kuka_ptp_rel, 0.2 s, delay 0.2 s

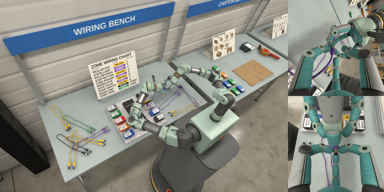R joints 79 41 -76 95 -95 78 -124, 529 -83 149, 0 64 -77, 87 -38 -32, 13, tips 0 -16 131, 13 7 131, -11 6 131. L joints 67 27 -58 97 -105 73 -50, 527 -52 197, 4 -83 -56, 0 -56 83, 34, tips 0 25 147, 22 -13 146, -21 -13 146. Torso joints 379. Base. Camera -163 764 1332, 48 -42 -77, -58 -81 9

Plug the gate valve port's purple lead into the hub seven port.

R: GRIP(0.0)
L: PTP_REL {A1 -0.19, A2 -0.19, A3 -0.15, A4 -0.20, A5 -0.12, A6 -0.24, A7 -0.07}
